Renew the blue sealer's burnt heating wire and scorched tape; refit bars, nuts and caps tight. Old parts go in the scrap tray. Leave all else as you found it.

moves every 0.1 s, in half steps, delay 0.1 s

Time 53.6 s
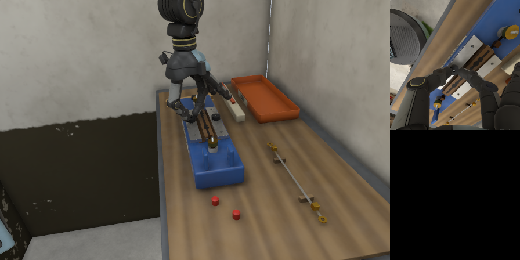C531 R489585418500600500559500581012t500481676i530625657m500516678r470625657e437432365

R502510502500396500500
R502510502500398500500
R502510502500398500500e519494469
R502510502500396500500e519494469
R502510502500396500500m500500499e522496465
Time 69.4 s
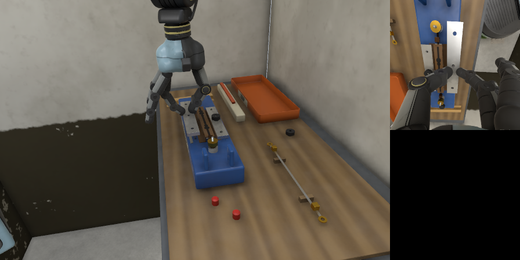C531 R487575399501600501401501486006t500483676i530596676m500512679r470594676e447425331

R493502369498500502500
R495502369
R495508369
R494522375
R497560406
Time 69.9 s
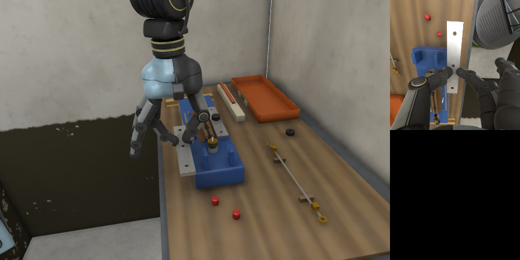C531 R484577365500600501401500486006t500483676i530595676m500512679r470594676e435418316

R500598439
R500614474e577536527
R499604494e572540544
R499574504e546530540
R501544504e522516526
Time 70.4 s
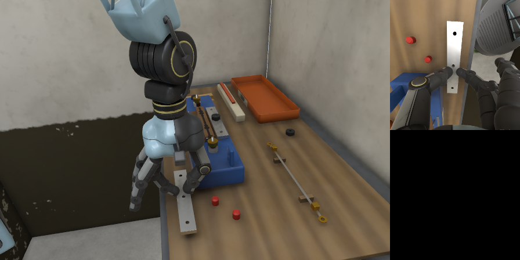C531 R484601356499600500401499486006t500483676i530595676m500513679r470594676e454428321

R501520504e502502512
hold
hold
R502506502
Rr500501500
Rt500515493i500507496m500479489r500508496
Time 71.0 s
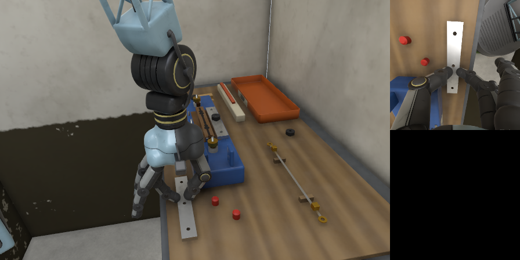C531 R484603356500600500401500486006t500483676i530595676m500513679r470595676e456429323

Rt500504497i500520488m500494496r500517491
Rt500496499i500521487m500506499r500525484
Rt500495500i500519487m500507500
Rt500494500i500513490m500508500r500513490
Rt500494501m500504501r500507494
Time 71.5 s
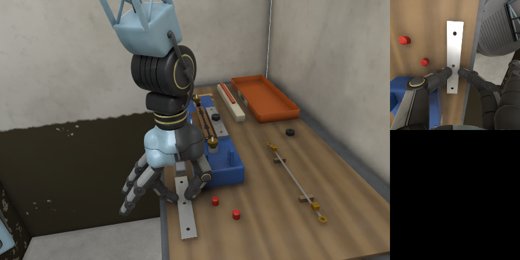C531 R484603356500600500401500486015t500480675i530621660m500519678r470621660e456429323

Rm500501500
hold
hold
R502500502
R502486502
R502466502t500500501
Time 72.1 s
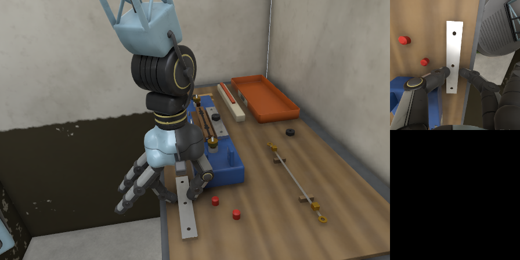C531 R484603356500600500401500486020t500476676i530625657m500520678r470625657e455428322

R502436500t500501500
R504412503500502500500t500502500
R505400517500512500500
R511406534500524502500
R521438558500540502500
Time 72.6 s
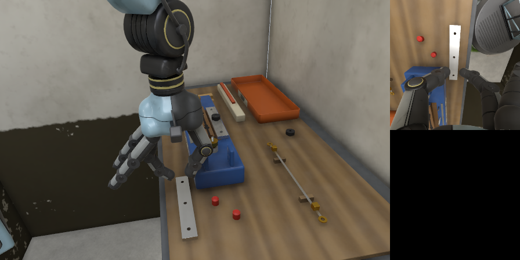C531 R485582358501600500400501492019t500478676i530625657m500520678r470625656e436418315

R528474576500554502500
R532496586500560502500
R530502588500562500500
R528502586502562498500
R530504586502562500500
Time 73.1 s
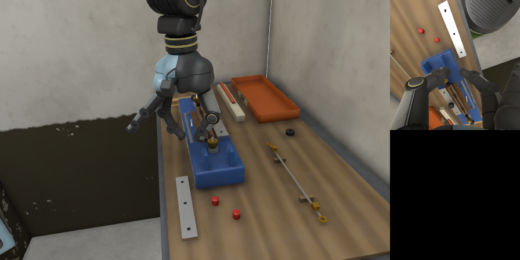C531 R492575378500600499409500542019t500478676i530625657m500520678r470625656e441421326

R531504584500562500500
R531504584500562500500
R528504586500562498500
R529504584500562498500
R530504586502560500500
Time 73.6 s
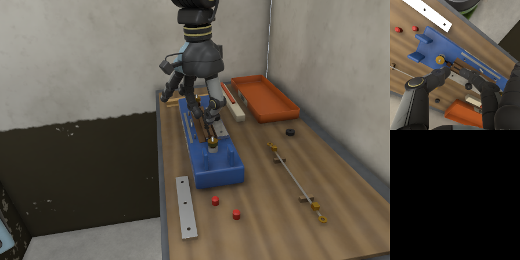C531 R500575400500600499447500585019t500478676i530625657m500520678r470625656e447428341

R529504584502560500500
R529512580500558498500
R525520571500552498500
R516532547500534500500
R509538520502514500500
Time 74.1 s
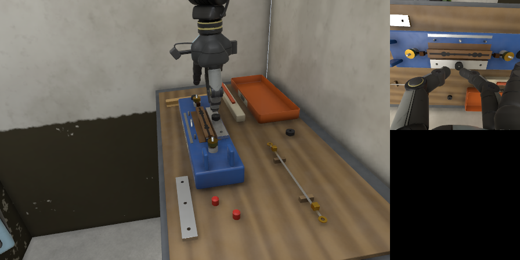C531 R507578420500600500496500600019t500478676i530625657m500520678r470625656e452436356

R503528505
hold
R500504500
hold
hold
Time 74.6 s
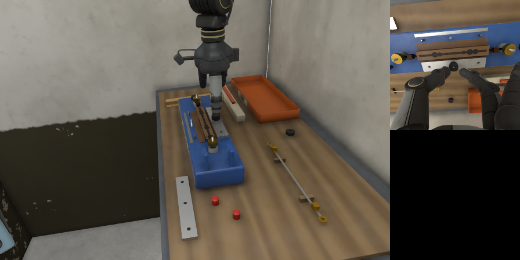C531 R507582421500600500499500600019t500478676i530625657m500520678r470625656e453437357

hold
R502508502498540500500t500503500m500497500
R504512501500582500500t500504499i500499500m500495499r500499501
R504512503500598500500t500502500i500500499m500499500r500500501
R504506501500598500500t500503499i500500499m500497499
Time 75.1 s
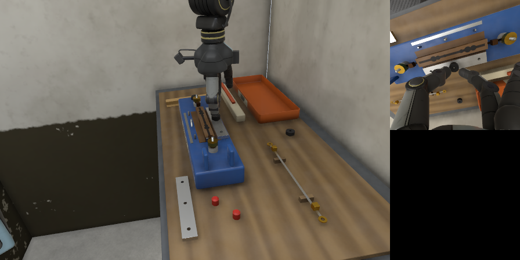C531 R507583421500600500536500593013t500480676i530623658m500517678r470625657e450437362

R504504501500598500500t500507497i500496503m500490496r500495505
R502504500500598500500t500501500i500501500m500499500r500499501
R502506498500598500500t500499501i500501500m500503502r500501499
R502506500500598500500i500502498
R502504500500598500500
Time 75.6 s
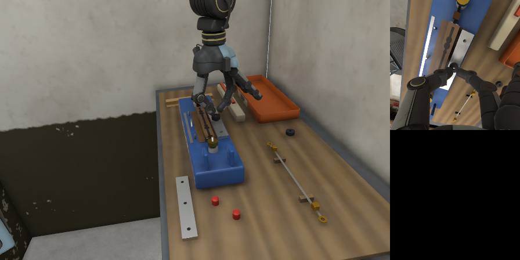C531 R508584420500600501596500528009t500483675i530624657m500515678r470624658e443437370

R502504500500598500500i500501499r500502498
R500504500500598500500t500499500
R500504500498598500500
R500504500498598500500
R500506500500598500500
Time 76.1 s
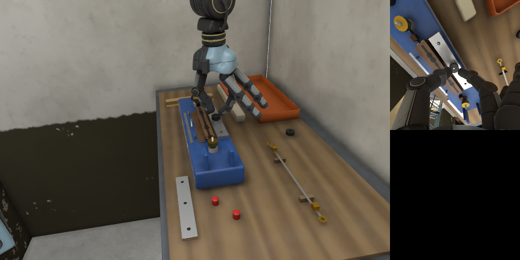C531 R508584420500600500581500441012t500482676i530625656m500517678r470623659e435439379

R500506500500598500500
R500504502500592500500
R502512502500560500500
R502520500500518500500
R504518501498466500500
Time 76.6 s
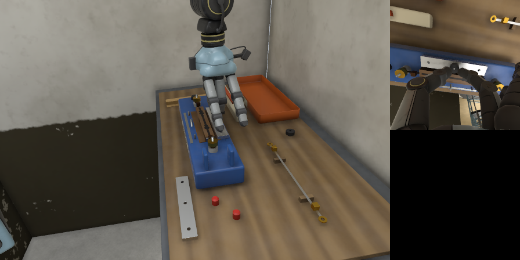C531 R507585420500600500522500402012t500481676i530625656m500517678r470623659e430442385

R504510503498422500500
R504510503500400500500
R502510500500396500500
R500510500498396500500
R502510502498396500500t500499501
